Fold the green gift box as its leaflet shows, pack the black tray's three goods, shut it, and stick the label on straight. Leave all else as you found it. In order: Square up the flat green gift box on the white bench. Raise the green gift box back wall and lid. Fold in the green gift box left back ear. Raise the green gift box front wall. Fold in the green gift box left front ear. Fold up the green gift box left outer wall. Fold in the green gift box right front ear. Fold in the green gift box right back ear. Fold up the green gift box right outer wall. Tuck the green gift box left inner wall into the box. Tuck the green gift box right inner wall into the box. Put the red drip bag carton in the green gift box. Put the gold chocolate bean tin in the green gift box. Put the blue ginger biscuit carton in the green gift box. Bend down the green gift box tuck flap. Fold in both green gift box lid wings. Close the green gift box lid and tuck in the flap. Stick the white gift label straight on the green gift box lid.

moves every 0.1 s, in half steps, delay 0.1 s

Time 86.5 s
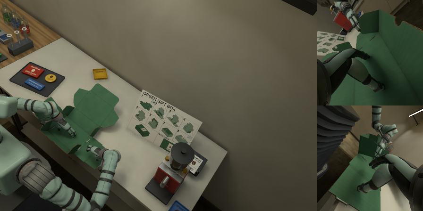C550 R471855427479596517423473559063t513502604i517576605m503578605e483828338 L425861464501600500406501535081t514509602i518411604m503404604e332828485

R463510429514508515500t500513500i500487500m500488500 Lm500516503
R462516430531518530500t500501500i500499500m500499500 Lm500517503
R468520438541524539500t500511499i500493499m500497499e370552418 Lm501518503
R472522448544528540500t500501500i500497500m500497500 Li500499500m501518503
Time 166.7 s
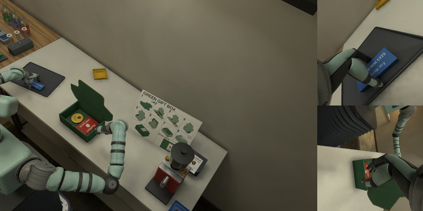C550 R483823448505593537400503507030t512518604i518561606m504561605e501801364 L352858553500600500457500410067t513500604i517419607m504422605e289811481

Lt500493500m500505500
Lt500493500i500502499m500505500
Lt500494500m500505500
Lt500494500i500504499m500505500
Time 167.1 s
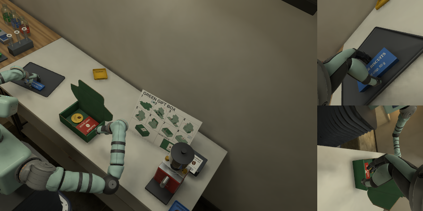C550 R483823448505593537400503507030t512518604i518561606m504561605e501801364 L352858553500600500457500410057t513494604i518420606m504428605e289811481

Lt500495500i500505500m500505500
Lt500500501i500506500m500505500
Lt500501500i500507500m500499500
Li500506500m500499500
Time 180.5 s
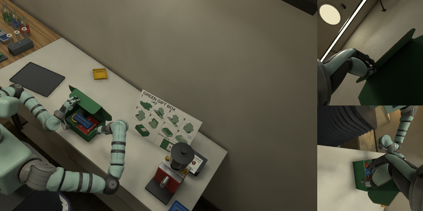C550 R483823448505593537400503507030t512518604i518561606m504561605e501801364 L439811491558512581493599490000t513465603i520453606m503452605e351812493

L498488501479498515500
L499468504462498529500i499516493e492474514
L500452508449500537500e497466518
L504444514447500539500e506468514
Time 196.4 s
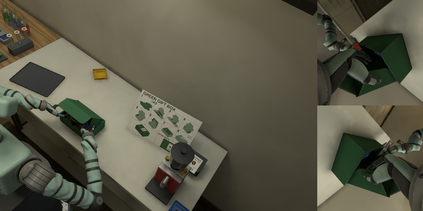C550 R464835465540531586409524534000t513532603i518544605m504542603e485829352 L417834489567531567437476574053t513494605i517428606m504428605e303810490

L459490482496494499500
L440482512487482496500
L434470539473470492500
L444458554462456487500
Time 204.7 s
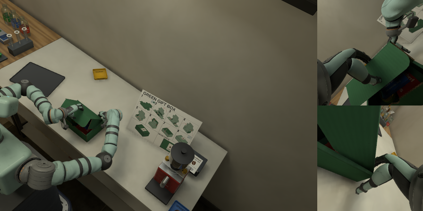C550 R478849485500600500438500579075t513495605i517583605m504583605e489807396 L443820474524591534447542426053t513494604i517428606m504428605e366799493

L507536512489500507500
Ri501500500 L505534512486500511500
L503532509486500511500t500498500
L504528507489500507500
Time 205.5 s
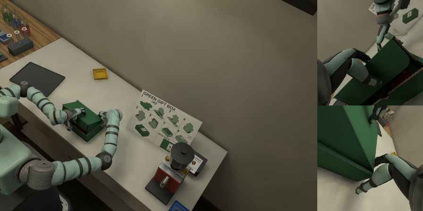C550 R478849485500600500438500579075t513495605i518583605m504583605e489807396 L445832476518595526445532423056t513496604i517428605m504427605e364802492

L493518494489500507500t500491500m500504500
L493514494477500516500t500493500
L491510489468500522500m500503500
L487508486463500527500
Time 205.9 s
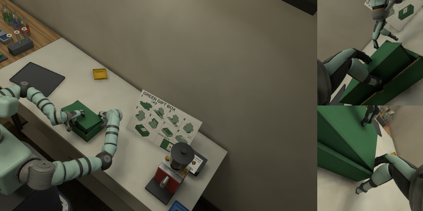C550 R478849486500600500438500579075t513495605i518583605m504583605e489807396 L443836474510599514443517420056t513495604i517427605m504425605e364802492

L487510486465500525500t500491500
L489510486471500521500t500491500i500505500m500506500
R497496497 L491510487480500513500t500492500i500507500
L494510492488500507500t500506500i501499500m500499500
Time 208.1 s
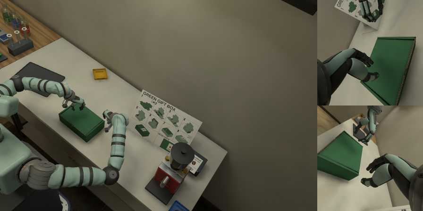C550 R485820466488596527447471580019t514523604i518554605m503557605e501803366 L438825490482598496407482469026t513478604i518441605m504440605e354798498

R494456388544514528500t499497501i500505501m500502500 L490490570500566506500i500498500e503504497
R491458389544514528500e454556359 L490492570500566506500e513496498
R490460391544514528500 L489490566500562506500
R492460393545514526500 L490490555499552504500
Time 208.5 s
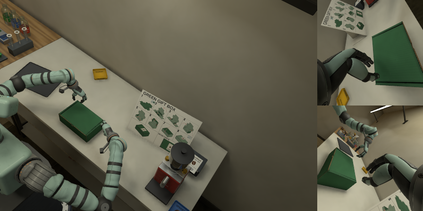C550 R483810443475578558464437569024t513522604i518558605m503558605e492814335 L436823506478597504404477516031t513482605i518439605m504439606e356797498

R493462398543512525500 L493492539499540502500
R494468413536510521500 L494496521501522502500
R495476434527510516500
R496488465516506509500
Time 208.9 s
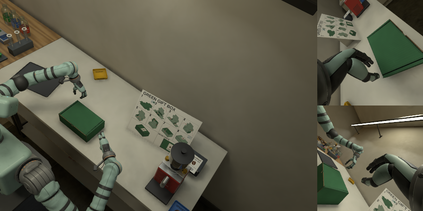C550 R482803425472555578480417552025t512521604i518559605m503559605e473827319 L436822512477597508409476534031t513482605i518439605m504439606e359795497

R497496489 L498498499
R498498499
hold
hold
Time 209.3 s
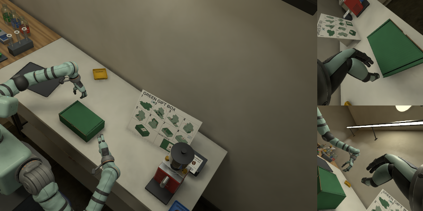C550 R482803423471553580482415550025t512521604i518559605m503559605e471829319 L436822512477597508409476534031t513482605i518439605m504439606e359795497

hold
L496496499
R494498500
hold
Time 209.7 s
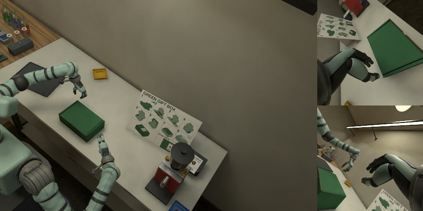C550 R482803423471553580482415550025t512521604i518559605m503559605e471829319 L436822512477597508409476533031t513482605i518439605m504439606e359795497

hold
L496496499
hold
B500498500
B500493500
B501486500
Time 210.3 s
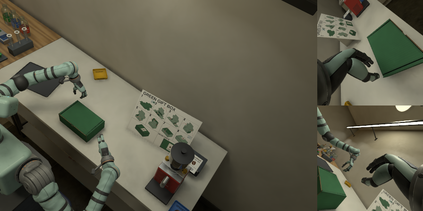C550 R482803423471553580482415550025t512521604i518559605m503559605e472829318 L436822511477597508409476533031t513482605i518439605m504439606e360795496

B501479500
B501471500
B502464500
B502457500
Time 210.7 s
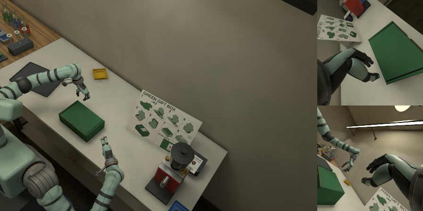C550 R490803418472553580482415550025t512521604i518559605m503559605e482829311 L444822506478597508409476533031t513482605i518439605m504439606e370795490

B502452500
B503447500
B503442500
B503438500
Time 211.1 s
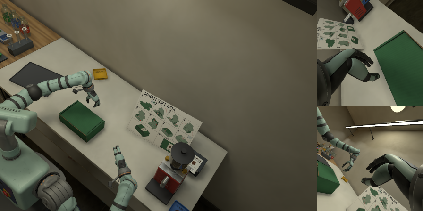C550 R509803406471553580482415550025t512521604i518559605m503559605e502829299 L463822494477597508409476533031t513482605i518439605m504439606e390795478

B503435500
B503432500
B503430500
B503429500
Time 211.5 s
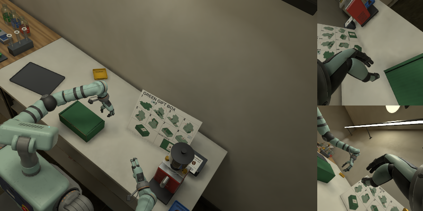C550 R534803390471553580482415550025t512521604i518559605m503559605e527829283 L488822478477597508409476533031t513482605i518439605m504439606e415795462

B503430500
B503430500
B504432500
B504434501
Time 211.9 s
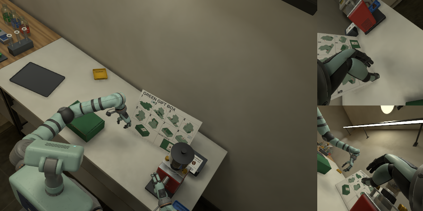C550 R557803375471553580482415550025t512521604i518559605m503559605e547829270 L511822463477597508409476533031t513482605i518439605m504439606e435795449

R496496501 B503437501
B502441500
B502446500
B502451500
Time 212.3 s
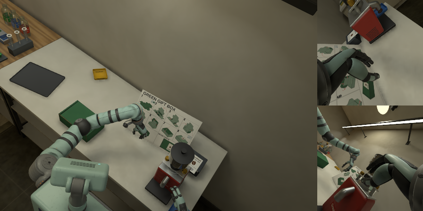C550 R584803359471553580482415550025t512521604i518559605m503559605e575829253 L538822447477597508409476533031t513482605i518439605m504439606e463795431

B502456500
B502462500
B502469500
B501476500
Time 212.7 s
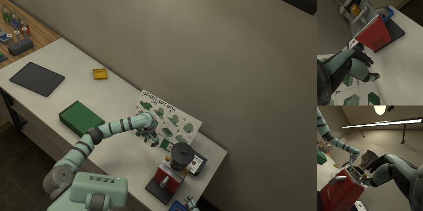C550 R599803349471553580482415550025t512521604i518559605m503559605e590829244 L553822437477597508409476533031t513482605i518439605m504439606e477795422

B501484500
B500491500
hold
hold
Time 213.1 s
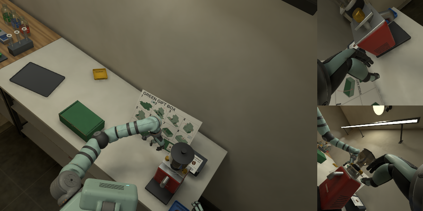C550 R604803346471553580482415550025t512521604i518559605m503559605e594829241 L558822434477597508409476533031t513482605i518439605m504439606e481795419

hold
hold
hold
hold
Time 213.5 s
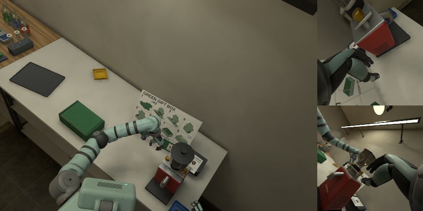C550 R604803346471553580482415550025t512521604i518559605m503559605e594829241 L558822434477597508409476533031t513482605i518439605m504439606e481795419

hold
hold
R512498522
R530502546
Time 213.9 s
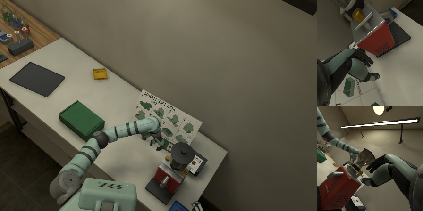C550 R604803346471553580482415550025t512521604i518559605m503559605e594829241 L558822434477597508409476533031t513482605i518439605m504439606e481795419

R545504567
R555504581
R559504588
R559504588
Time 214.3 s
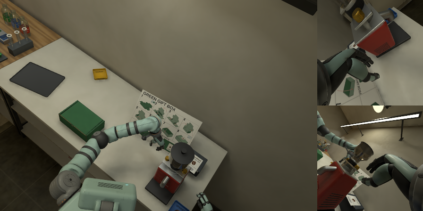C550 R615804362470553580482415549025t512521605i518559605m503559605e605829260 L558822434477597508409476533031t513482605i518439605m504439606e481795419

R555504583
R551504575
R540502562
R529500544
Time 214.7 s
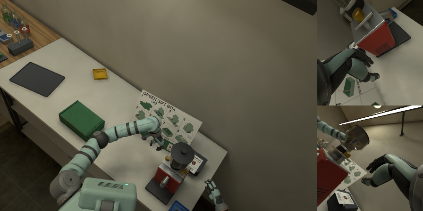C550 R627806380470553580482415549025t512521605i518559605m503559605e610827278 L558822434477597508409476533031t513482605i518439605m504439606e481795419

R514498523
hold
hold
hold
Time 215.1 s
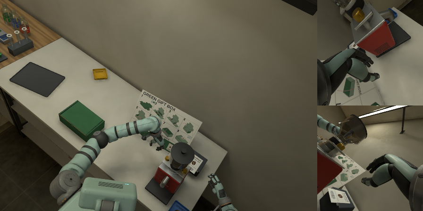C550 R631806384471553580482415550025t512521605i518559605m503559605e611826282 L558822434477597508409476533031t513482605i518439605m504439606e481795419

hold
hold
R500498500
hold
R498496499
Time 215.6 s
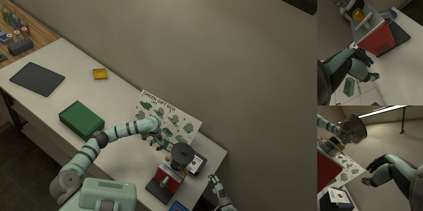C550 R631807384471553580482415550025t512521605i518559605m503559605e611826282 L558822434477597508409476533031t513482605i518439605m504439606e481795419

hold
hold
R494520507
R492546514502500501500
R490560520504500501500
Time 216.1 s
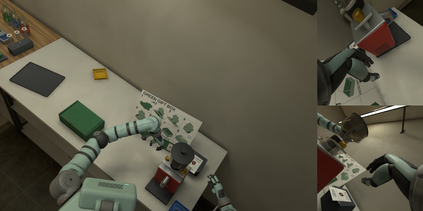C550 R630812386471552580482415549025t512521605i518559605m503559605e609828284 L558822434477597508409476533031t513482605i518439605m504439606e481795419

R489566522506500502500e474528526
R489570522506502502500e473524529
R489570522504502501500e471522533
R489568524504500501500
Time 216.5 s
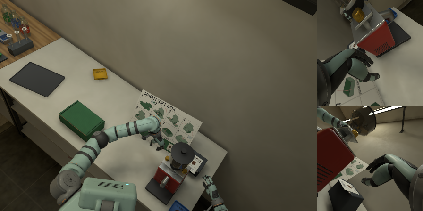C550 R629825390471549582483413546025t512521605i518559605m503559605e604833288 L558822434477597508409476533031t513482605i518439605m504439606e481795419

R488568526504500501500
R486560533
R484548541502500501500
R483530545
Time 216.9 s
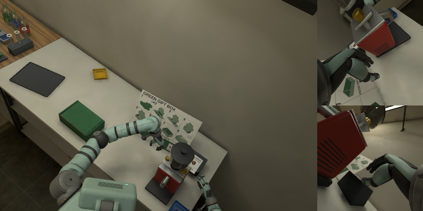C550 R626841399469546584485411543025t512521605i518559605m503559605e597836299 L558822434477597508409476533031t513482605i518439605m504439606e481795419

R481514544
R482504539
R486498533
R489498524
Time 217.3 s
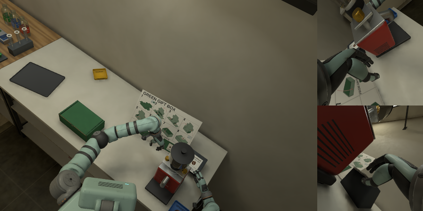C550 R623844408470546584484411543025t512521605i518559605m503559605e596834308 L558822434477597508409476533031t513482605i518439605m504439606e481795419

R491498516
R495496509
hold
hold
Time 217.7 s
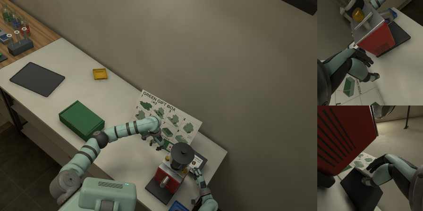C550 R622844411470546584484411543025t512521605i518559605m503559605e595833310 L558822434477597508409476533031t513482605i518439605m504439606e481795419

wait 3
R497496497
hold
hold
R499496498
hold
Rt500504500i500497500m500498500
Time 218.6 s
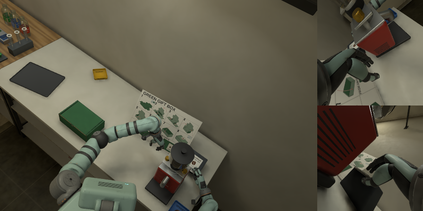C550 R622844410470546584484411543025t512521605i518559606m503559605e595833310 L558822434477597508409476533031t513482605i518439605m504439606e481795419

Rt500506500i500494500m500496500
Rm500496500
Rt500505500i500494500m500496500
Rt500504500i500494500m500496500
Rt500504500i500494500m500496500
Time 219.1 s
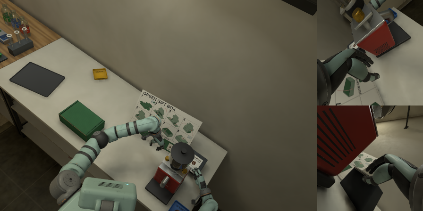C550 R622844410470546584484411543013t513527605i518552606m503554605e595833310 L558822434477597508409476533031t513482605i518439605m504439606e481795419

Rt500505500i500494500m500496500
Rt500505500i500493500m500495500
Rt500505500m500495500
Rt500505500i500497499m500495500
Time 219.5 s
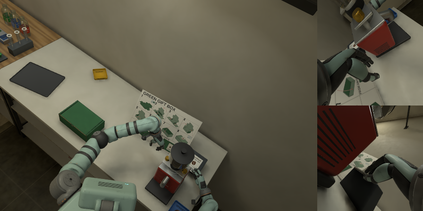C550 R622844410470546584484411543003t513532605i518545606m503549605e595833310 L558822434477597508409476533031t513482605i518439605m504439606e481795419

Rt500501500i500498499m500495500
Rt500502499i500496499m500499500
Rt501508497i499492498m500498499
Rt502515495i499488496m500497498
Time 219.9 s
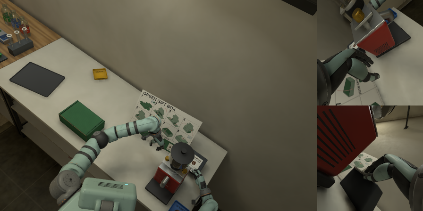C550 R622844410470546584484411543000t513532605i518545606m503546606e595833310 L558822434477597508409476533031t513482605i518439605m504439606e481795419

Rt502518493i498486494m500495497
hold
Rm501494497
hold
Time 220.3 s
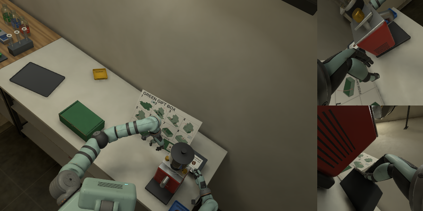C550 R622844410470546584484411543000t511535604i514543606m503546605e595833310 L558822434477597508409476533031t513482605i518439605m504439606e481795419

Rt503515494
R501498498
R499494496
R496490493
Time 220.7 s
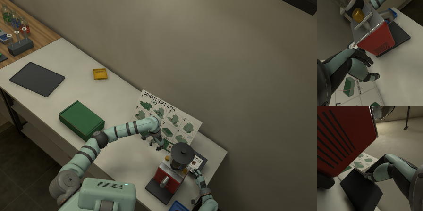C550 R621843410470546584484411543000t511535604i514543605m504546605e595834310 L558822434477597508409476533031t513482605i518439605m504439606e481795419

R493480488
R492470483
R508460481
R526450483502500501500
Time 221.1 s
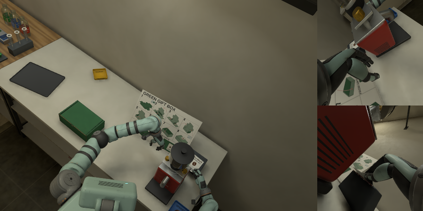C550 R621839408470546583484411543000t511535604i514543605m504545605e596835305 L558822434477597508409476533031t513482605i518439605m504439606e481795419

R544436478504500501500
R555422470508500502500
R559412461512500503500
R558410450512500503500
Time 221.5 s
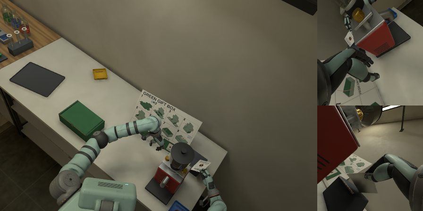C550 R632825403469542585486409540000t511535604i514543605m504545605e603829303 L558822434477597508409476533031t513482605i518439605m504439606e481795419

R540414435511500505500
R515424421511500505500
R479450408
R445474403
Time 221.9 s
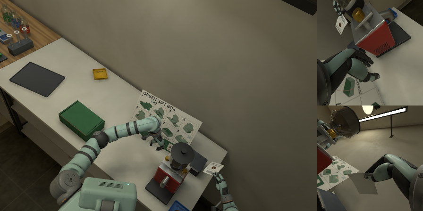C550 R639808388468535588489406533000t511535604i514543605m504545605e606830290 L558822434477597508409476533031t513482605i518439605m504439606e481795419

R427484399
R425488401
R425490401
R425490401
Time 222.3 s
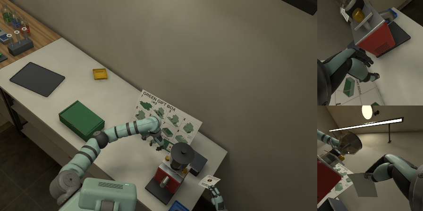C550 R624805366469535588489406533000t511535604i514543605m504545605e597838267 L558822434477597508409476533031t513482605i518439605m504439606e481795419

R425488401
R425488401
R426490403
R430490406
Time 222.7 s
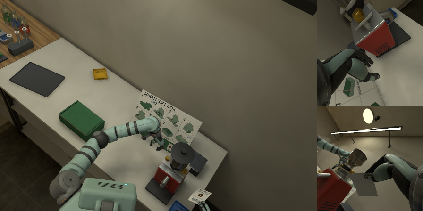C550 R609803344469535588489406533000t511535604i514543605m504545605e583840247 L558822434477597508409476533031t513482605i518439605m504439606e481795419

R440490422
R453492440
R474496467
R491498489
